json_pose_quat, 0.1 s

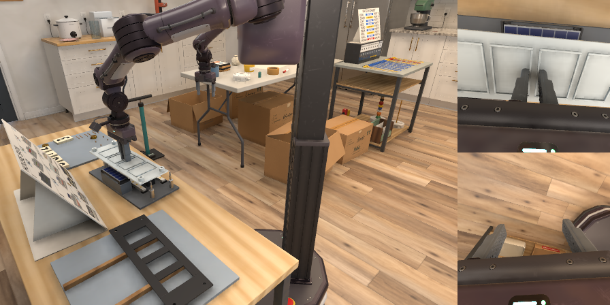R 373 -670 116, 0 0 -100, -94 34 0, 85. L 530 105 110, 0 0 -100, 80 -60 0, 14. Base. Camera 67 1029 618, 9 -89 -46, -99 -10 -1
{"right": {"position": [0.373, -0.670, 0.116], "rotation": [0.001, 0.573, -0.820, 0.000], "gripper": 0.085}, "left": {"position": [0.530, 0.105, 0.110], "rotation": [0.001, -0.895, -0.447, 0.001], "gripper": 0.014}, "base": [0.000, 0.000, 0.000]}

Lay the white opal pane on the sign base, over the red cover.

{"left": {"position": [0.538, 0.099, 0.108], "rotation": [-0.001, -0.895, -0.447, -0.002], "gripper": 0.000}}
